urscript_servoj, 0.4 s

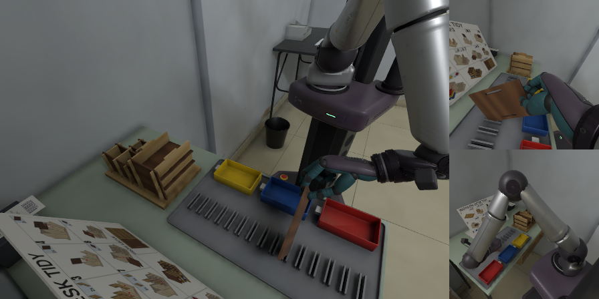R joints -40 47 22 103 110 -88 6, 439 227 143, 54 -18 -82, 19 -92 33, 0, tips 17 49 120, 21 63 126, 3 62 126, -10 40 66, -21 39 59. Torso joints 682. Base. Camera 767 361 558, -44 -61 -66, -79 61 -5
servoj([-0.7018, 0.8193, 0.3820, 1.8047, 1.9209, -1.5343, 0.0991])
rq_move(255)
set_thumb([0.017, 0.049, 0.120])
set_index([0.021, 0.063, 0.126])
set_middle([0.003, 0.062, 0.126])
set_ring([-0.010, 0.040, 0.066])
set_little([-0.021, 0.039, 0.059])
set_torso([0.682])
set_base([0.000, 0.000, 0.0000])

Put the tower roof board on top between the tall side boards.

servoj([-0.6124, 0.7881, 0.4441, 1.6519, 2.0530, -1.6428, -0.3756])
set_thumb([0.017, 0.060, 0.115])
set_index([0.021, 0.057, 0.124])
set_middle([0.003, 0.056, 0.123])
